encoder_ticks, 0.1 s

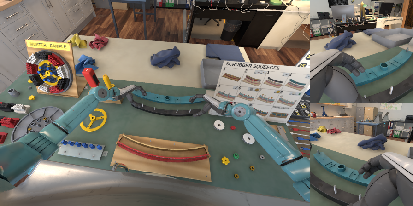R joints 23 35 -37 85 74 -35 9, 490 -140 93, -6 65 -76, 98 18 8, 72, tips 15 4 124, 24 91 125, 6 90 125. L joints 22 30 -29 82 71 -41 5, 503 140 92, -6 -64 -76, -98 18 -8, 65, tips 15 -8 124, 24 -87 125, 6 -89 125. Torso joints 445. Base. Camera 102 10 651, 57 8 -82, 14 -99 0
2311,2450,1630,3020,2893,1646,2152,72,15,4,124,24,91,125,6,90,125,2300,2387,1713,2982,2860,1585,2106,65,15,-8,124,24,-87,125,6,-89,125,445,0,0,2048

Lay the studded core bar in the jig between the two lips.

2337,2427,1626,2969,2914,1642,2116,51,15,16,124,24,80,126,6,78,125,2301,2383,1712,2970,2867,1589,2093,43,15,-20,124,24,-75,125,6,-77,125,445,0,0,2048
